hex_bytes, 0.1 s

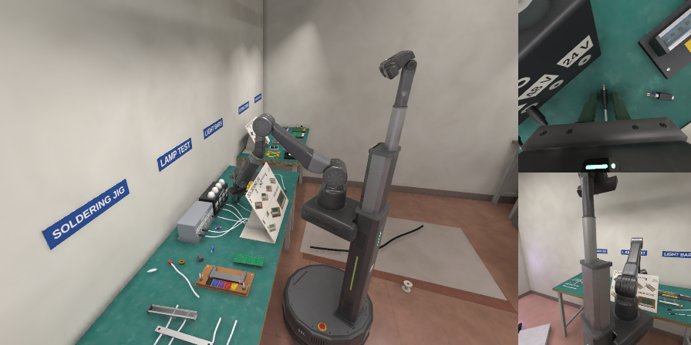R -157 872 1388, -18 96 21, 75 0 66, 29. Base. Camera 1666, 0 43 90, 100 1 0

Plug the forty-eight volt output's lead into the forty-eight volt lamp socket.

800800800800800800FFF800800800
